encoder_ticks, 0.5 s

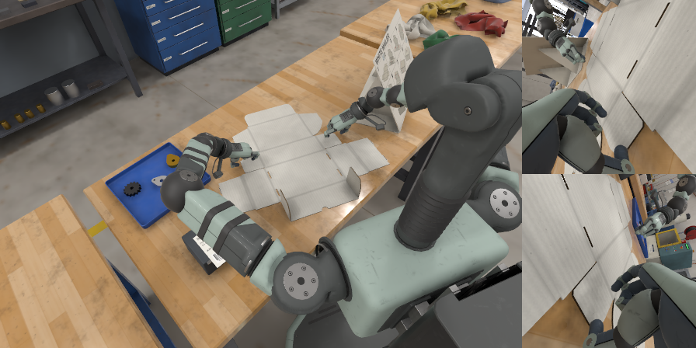R joints 115 33 28 76 -11 -39 -109, 603 -183 19, 33 11 -94, -3 99 11, 29, tips 13 11 91, 13 68 91, 5 37 62, -9 34 56. L joints 107 35 48 71 13 -44 -120, 603 162 22, 24 -13 -96, 3 99 -12, 28, tips 13 -11 91, 13 -68 91, 5 -36 62, -8 -34 56. Torso joints 616. Base. Camera -117 311 814, 62 -17 -76, -34 -94 -7
3353,2425,2364,2916,1928,1607,803,29,13,11,91,13,68,91,5,37,62,-9,34,56,3269,2446,2594,2857,2201,1543,686,28,13,-11,91,13,-68,91,5,-36,62,-8,-34,56,616,0,0,2048

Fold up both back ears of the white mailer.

3336,2424,2364,2912,1922,1618,800,28,13,12,91,13,68,91,6,37,63,-9,34,56,3246,2432,2594,2836,2188,1543,684,28,13,-12,91,13,-68,91,6,-37,62,-8,-34,56,616,0,0,2048
